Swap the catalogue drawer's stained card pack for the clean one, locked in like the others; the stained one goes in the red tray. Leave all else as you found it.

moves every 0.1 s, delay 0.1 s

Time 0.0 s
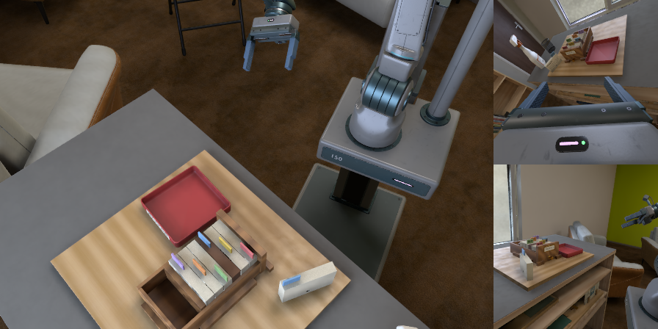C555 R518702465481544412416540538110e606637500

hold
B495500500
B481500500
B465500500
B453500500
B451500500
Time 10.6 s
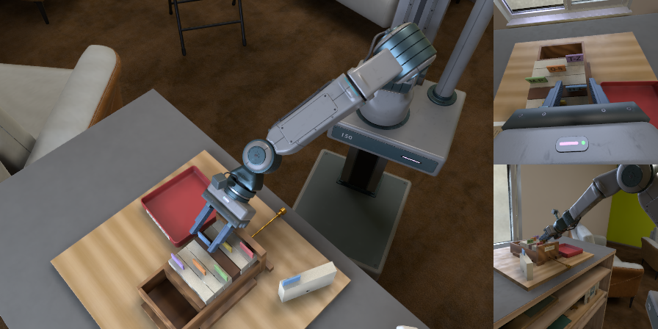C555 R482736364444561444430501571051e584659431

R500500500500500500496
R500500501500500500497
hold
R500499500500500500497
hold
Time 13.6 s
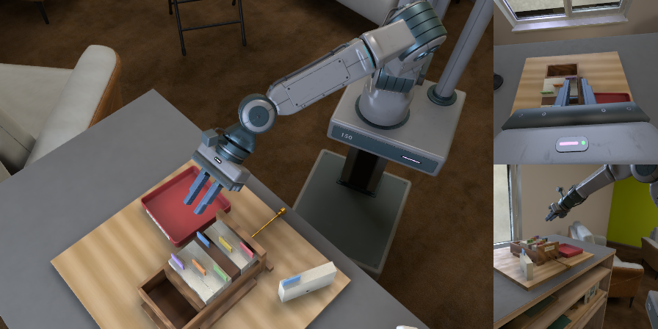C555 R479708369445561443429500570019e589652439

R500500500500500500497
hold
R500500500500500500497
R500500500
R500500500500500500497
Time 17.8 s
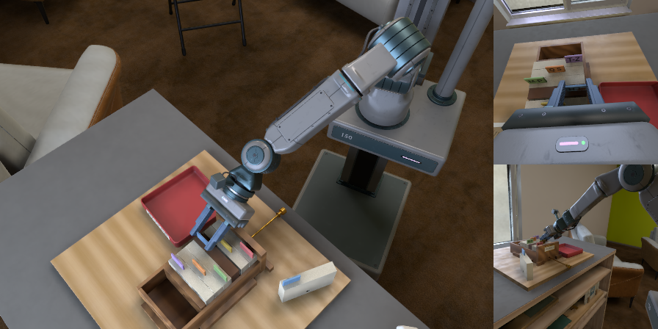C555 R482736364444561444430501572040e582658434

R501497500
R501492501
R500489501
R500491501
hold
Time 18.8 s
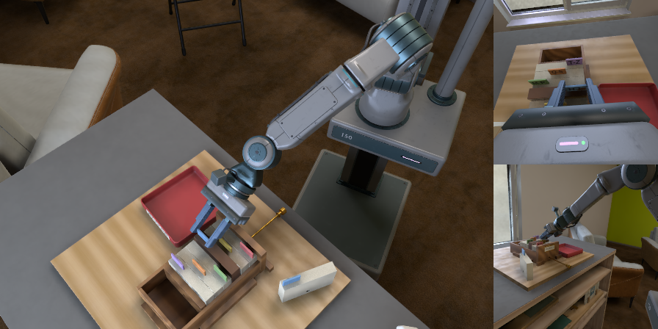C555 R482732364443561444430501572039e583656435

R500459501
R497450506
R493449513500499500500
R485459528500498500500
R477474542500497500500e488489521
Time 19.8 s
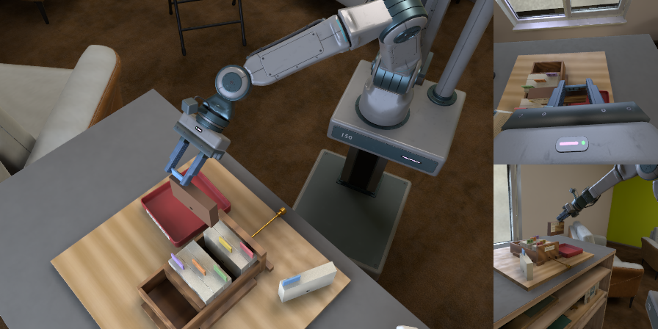C555 R468708389447560440426501567039e579648449

R482541534500497500500
R489542521500497500500
R494536511500498500500
R499522503
hold
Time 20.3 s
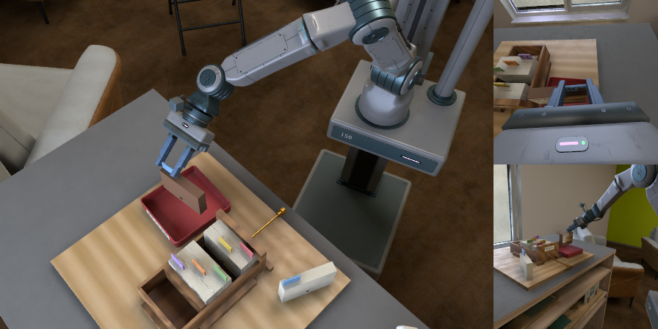C555 R459726404450561438422500563039e567652452

hold
hold
hold
R500506500
R500512500
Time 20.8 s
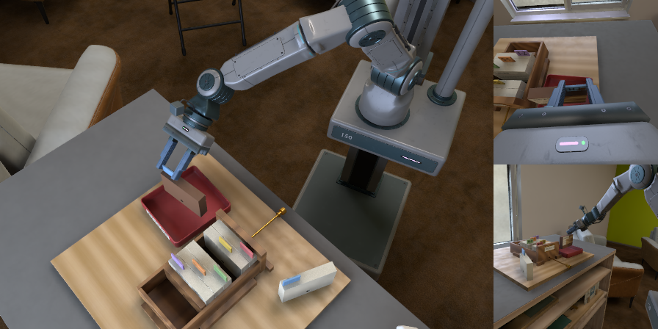C555 R459728404450561438422500563039e566653451

R500516500e496506494
R500515500
R501514500
R500512501
R500507501
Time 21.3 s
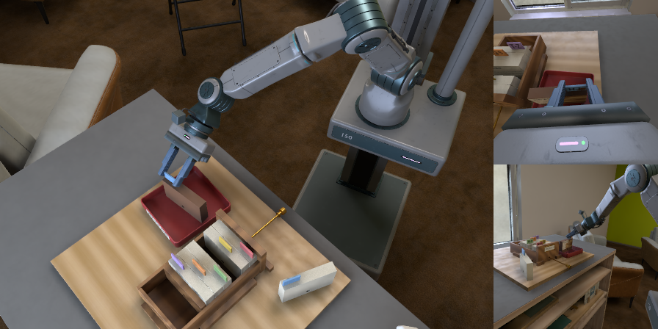C555 R459736404450561438422500563039e564656449

hold
hold
R500500500500500500511
hold
hold
hold
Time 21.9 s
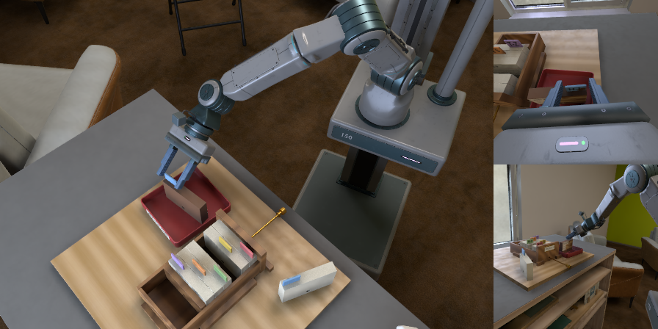C555 R459737404450561438422500563050e563656449

R501498500500499500500
R503484497500497500500
R508469493500494500500
R521464481500489500500
R534470470500484500500
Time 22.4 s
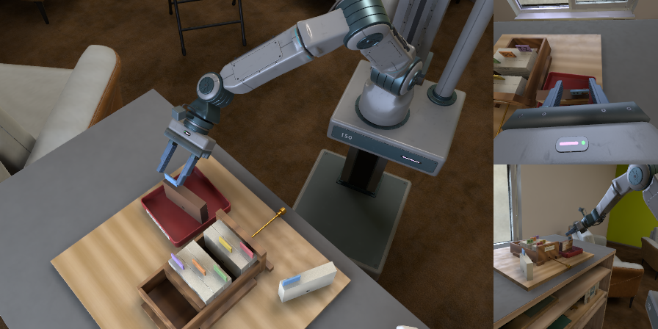C555 R462729402453561435419500559050e565654450

R542480461500481500500
R544487459500481500500
R546493459500481500500e513496495
R546495459500481500500
R547499458500480500500
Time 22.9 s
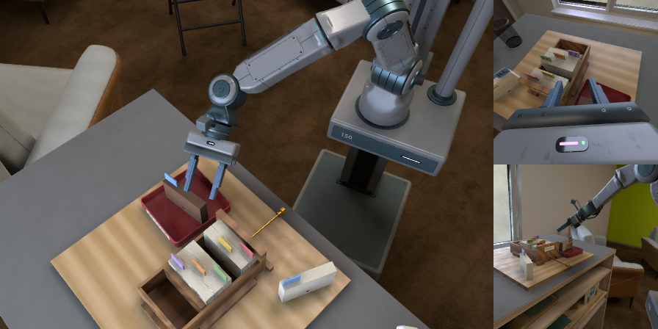C555 R483721383476561424405500530050e573649452

R547501459500480500500
R546504460500481500500
R547505460500481499500
R546507460500481499500
R546509461500481500500
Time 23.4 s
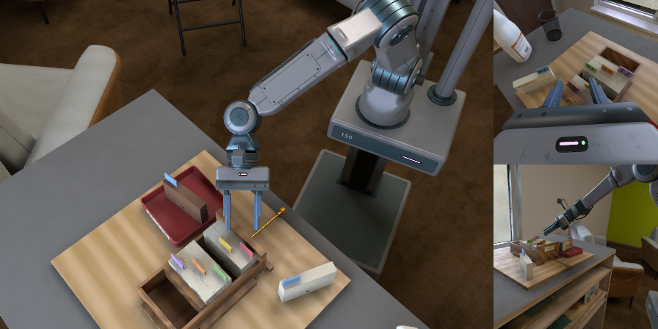C555 R507722363502561421400500497050e576650448

R546512462500481500500e503512480
R544514464500482500500
R536517469500484500500
R527516477500488500500
R515510488500493500500
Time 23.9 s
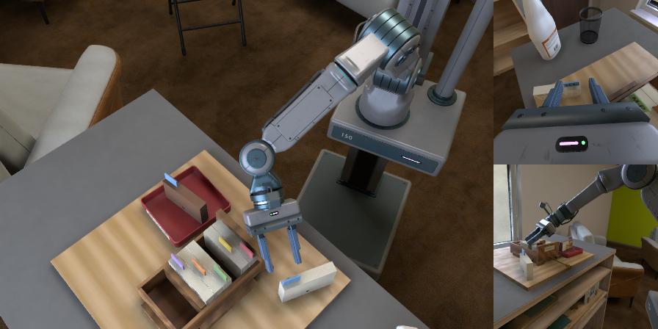C555 R528729346526561425406500467050e577656438

hold
R500500501
R499500501
hold
hold
hold
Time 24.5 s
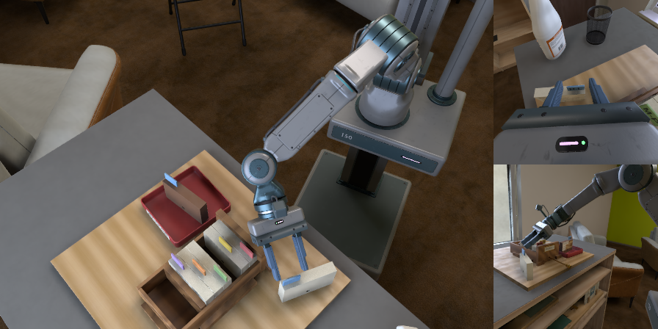C555 R531731344529561426407499463050e576658436

R501508498
R503515495
R504518494500500499500
R503514495
R501508498
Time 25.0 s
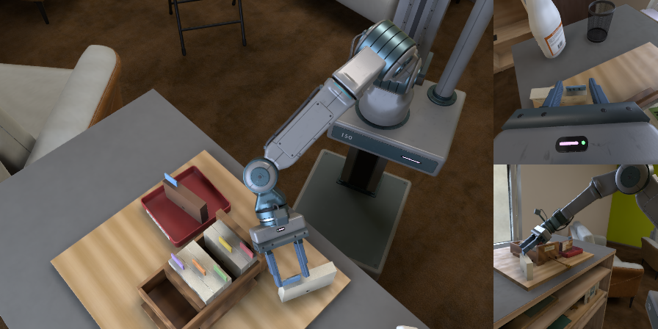C555 R532736342529561426407500463050e576660434

R500503499
hold
hold
R500500500500500500497
R500500500500500500496
hold
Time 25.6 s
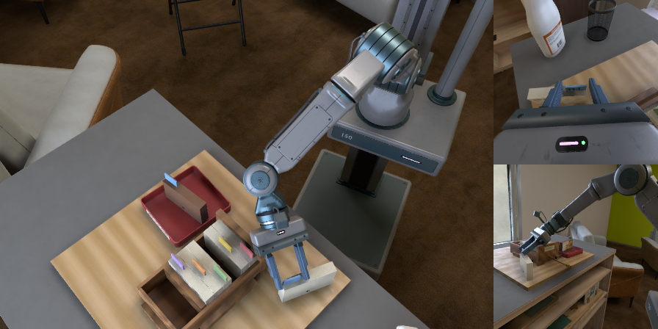C555 R532738341529561426407500463049e575661434

R500500500500500500497
hold
R500500500500500500497
hold
R500500500500500500497
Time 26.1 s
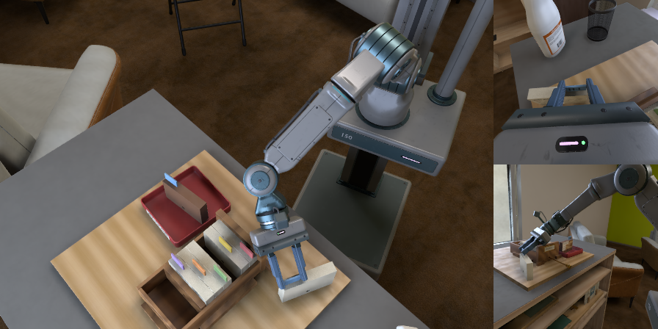C555 R532738341529561426407500463040e575661433

hold
hold
R500497500500501500500
R498486500500505500500
R496472500500510500500
R492461502500515500500
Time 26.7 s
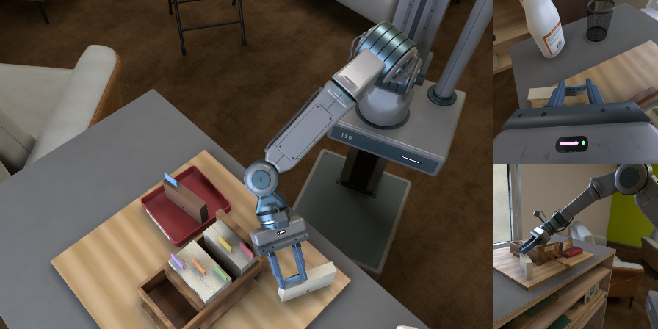C555 R532736341527561426406500465040e576660434

R488458504500518500500
R482459507500520500500
R477461510500520500500
R472466513500521500500
R468470514500521500500e513491509
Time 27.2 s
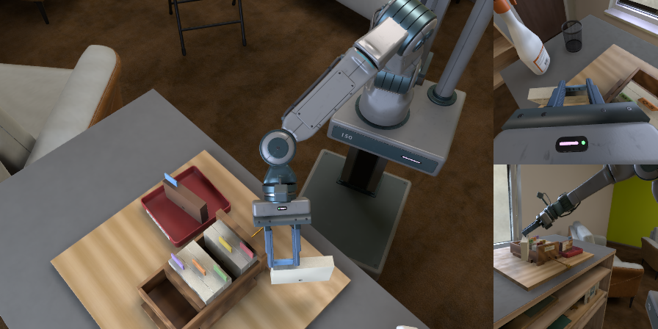C555 R525717344504561421400500495039e585650443

R464475517500521500500e510494505
R461480518501520500500
R459485520500520500500
R458491521500520500500
R458497522500521500500
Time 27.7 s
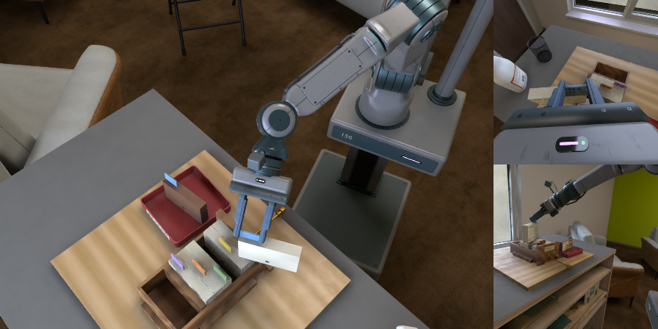C555 R506705352476561425405500531039e589647446

R458503521500521500500
R460512520500521500500
R464519519500520500500
R475523515500517500500
R486522509500513500500
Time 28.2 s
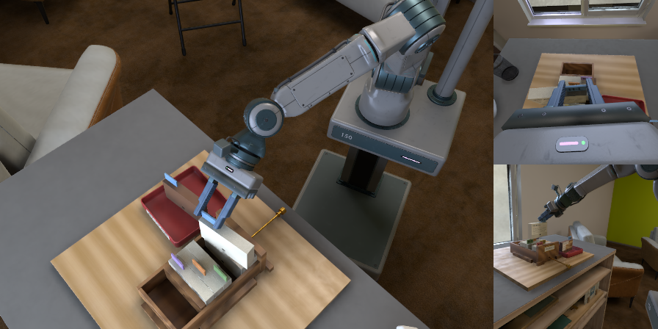C555 R486708362451561438422501562039e588650441

R495515504500508500500
hold
hold
hold
hold
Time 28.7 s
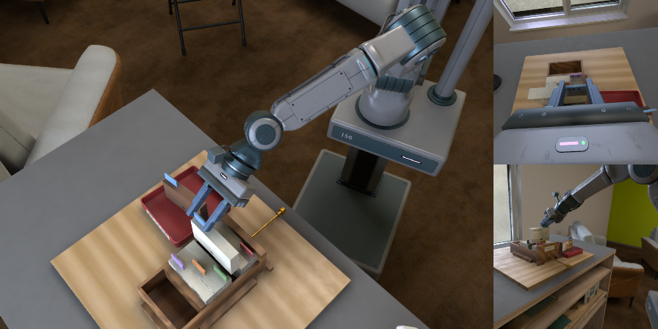C555 R482714365443561445431501572039e589653437

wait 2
R501500499
R501501498
R501503498500500501500
R501505499
R501509500
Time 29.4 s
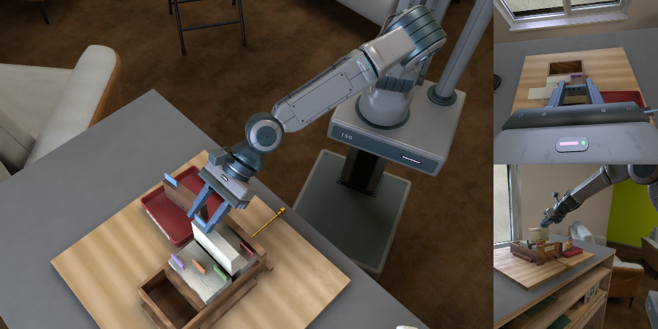C555 R482715364443561445431500572039e589653437

R500511501
R500509501
hold
hold
hold
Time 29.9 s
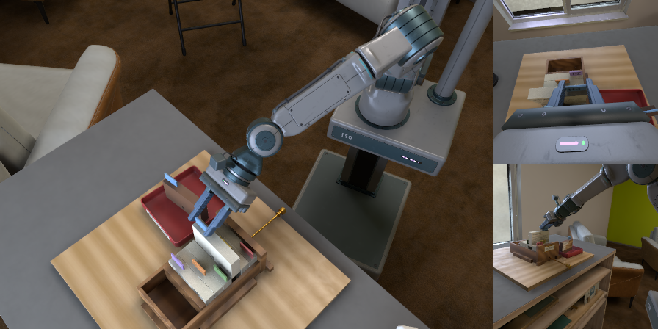C555 R482719364443561445431500572039e587653437

hold
R500507499
R500515499
R499522500e490503500
R499525502e488503502
R500527502499499500500e486504502
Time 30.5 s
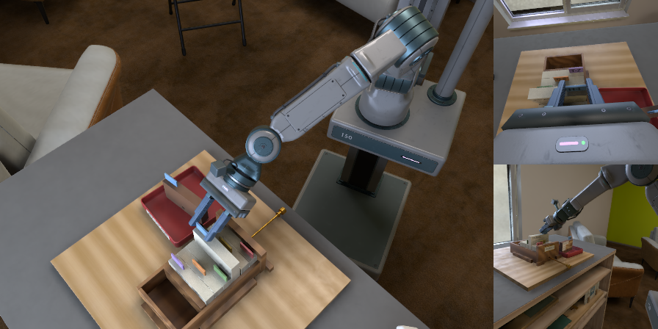C555 R482725364443561445431500572039e585654437

R500527501e486504501
R500522500e489504499
R500515500e493504498
R500508500
hold
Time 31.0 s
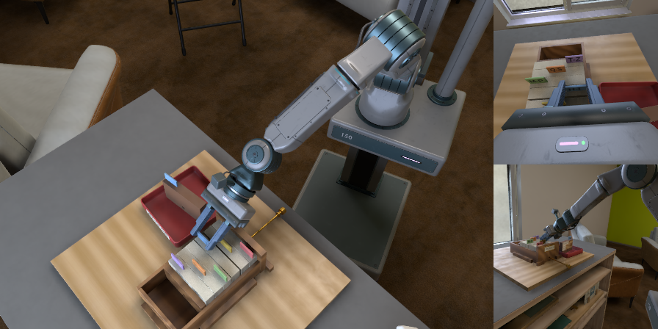C555 R482736364443560444430501571040e579656437

hold
R500502500501500500511
hold
R500501500
hold
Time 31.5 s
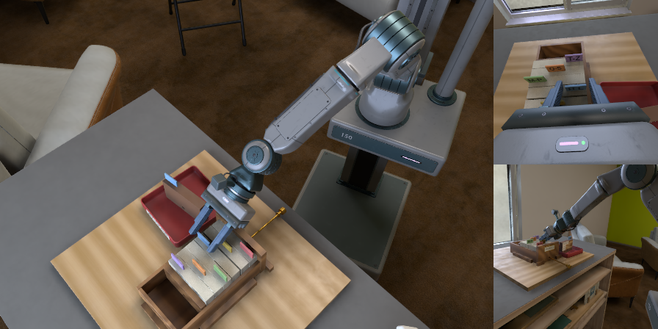C555 R482736364443561444430500571051e579656437

R501497501
R506485504499500500500
R512472509
R525469517499500501500
R536479524499500501500
R542494527498500501500
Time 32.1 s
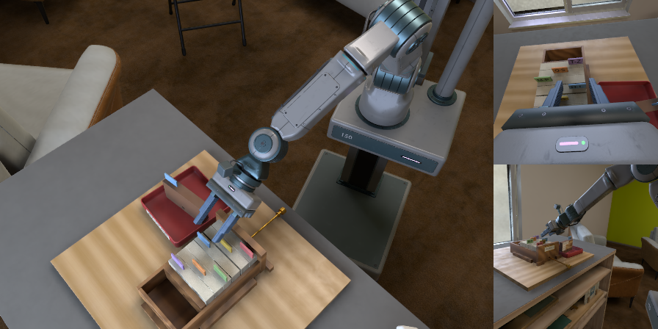C555 R487728368443560444430500571051e583650444

R542506527498500502500
R542516526
R542521526499500502500e545501489
R540525527498501502500
R539528524
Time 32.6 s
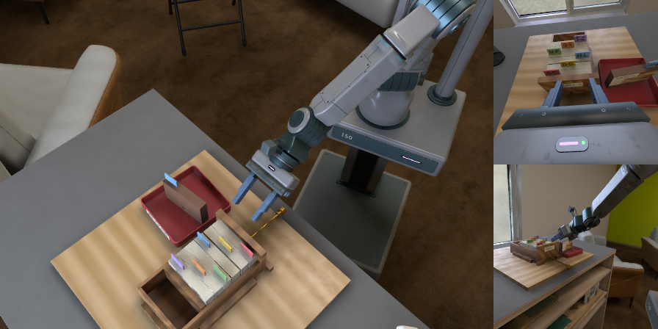C555 R508731382442557442430501571051e604644447

R537533523499500502500e535516478
R535535522499500502500e539528465
R529535518499500502500e538537458
R521531512499500501500e526536462
R510528508e511529471
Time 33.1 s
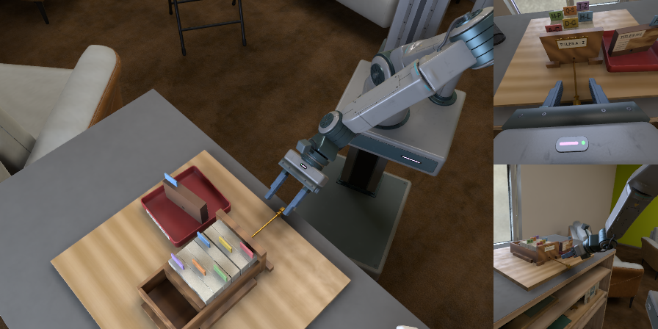C555 R526747393440553441430500571051e624654433

R503522503e501521479
R500514500500500500500e498513487
Re499505495
hold
hold
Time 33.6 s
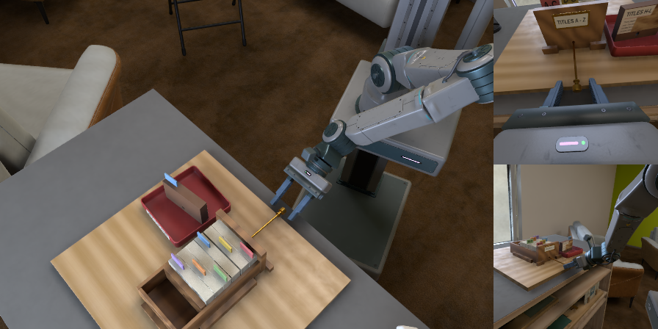C555 R528757395440553440430501572051e626664423

hold
R500502500500499500480
R500504501
R499504501501499500500
hold
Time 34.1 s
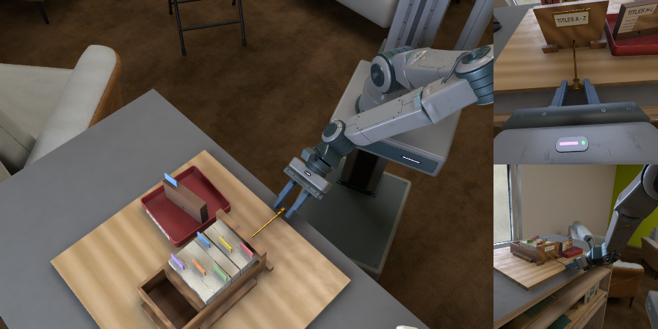C555 R529758395440553440429501571031e626665423

hold
hold
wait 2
R500499500500500500470
hold
hold
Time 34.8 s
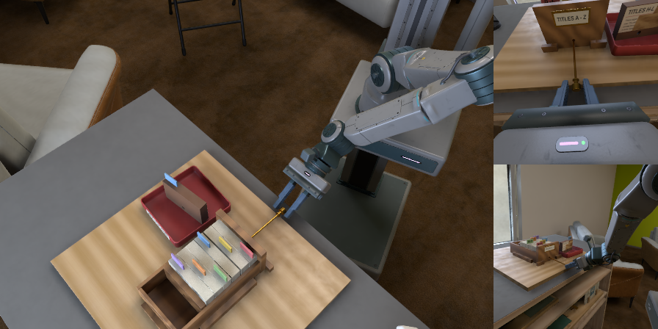C555 R528758395440553440429500571017e625665422

hold
R499498499501501499500
R498495497503501496500
R492493491503501496500
R483494484502501497500
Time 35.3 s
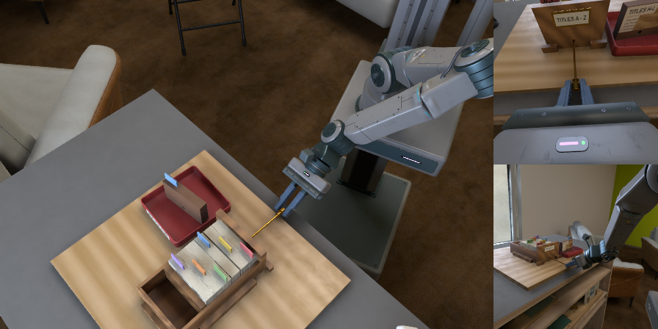C555 R528756394442557442430501571016e625662425

R475498476
R471499472
R469500471
R470500472500500500500
R474500476
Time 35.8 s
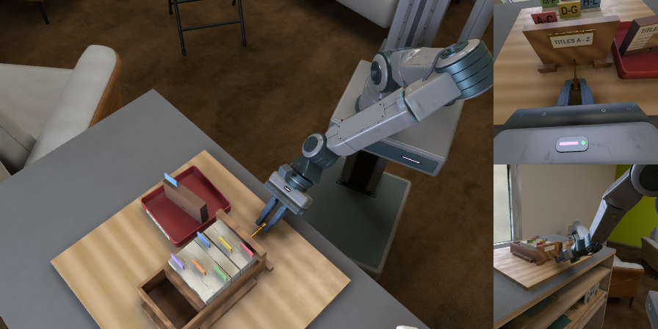C555 R515755381442559443430501572016e615662423

R482499483
R488499488
R490499491
R492500493
hold
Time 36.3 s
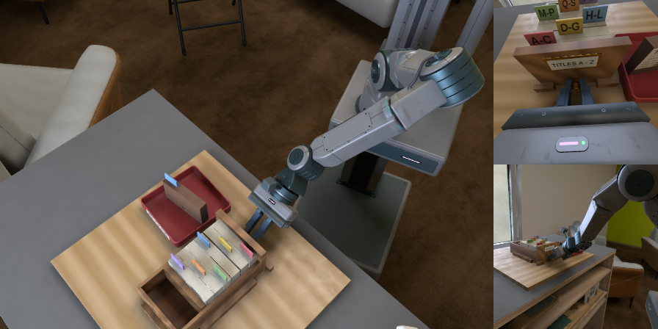C555 R507755374442559443430501572016e607665421

hold
R499501500
R501501501
hold
hold
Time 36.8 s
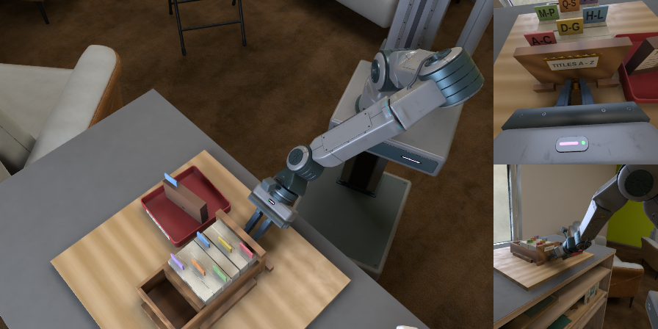C555 R507755374442559443430501572016e607665421

R501501501500500500540
R501501501500500500540
R501501501500500500538
hold
R501498502
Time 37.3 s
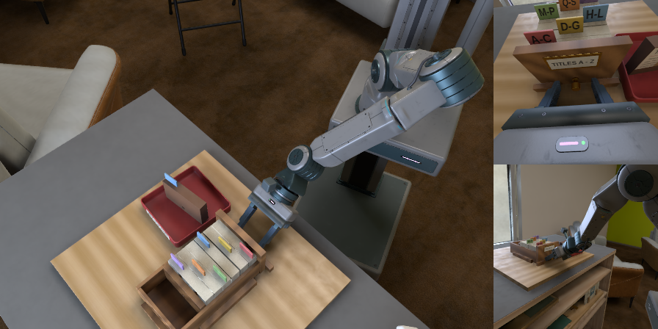C555 R507755374442559443430501572060e607665421

R507487507
R514473513
R520461518
R521458520
R519463518
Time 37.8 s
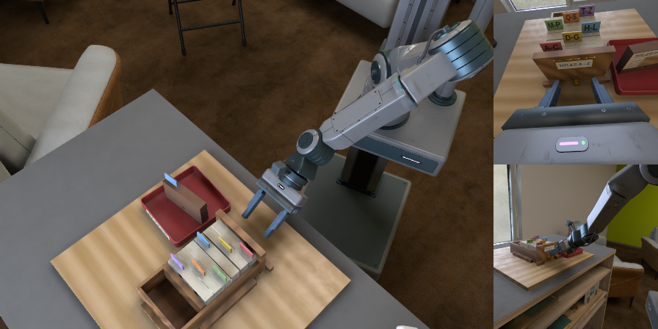C555 R513744380442559443430501572060e611656430

R515472514
R508485508
hold
R500499500
hold
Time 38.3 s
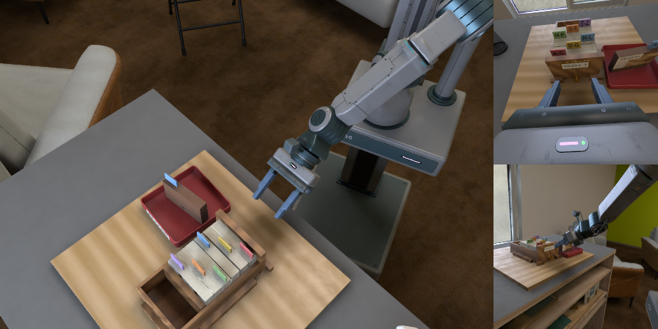C555 R518734385442559443430500572060e615645445

hold
hold
hold
hold
hold
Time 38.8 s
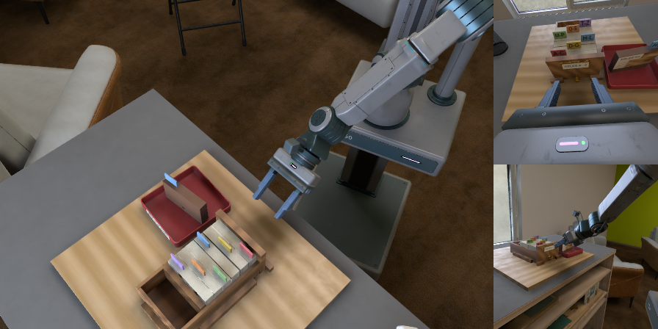C555 R518734385442559443430500572060e615645446

hold
hold
hold
hold
hold
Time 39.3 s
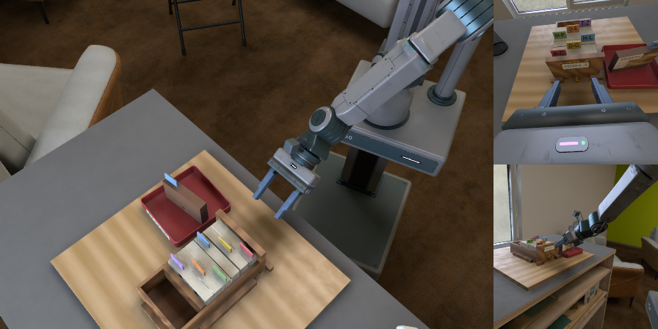C555 R518734385442559443430500572060e615645446

done
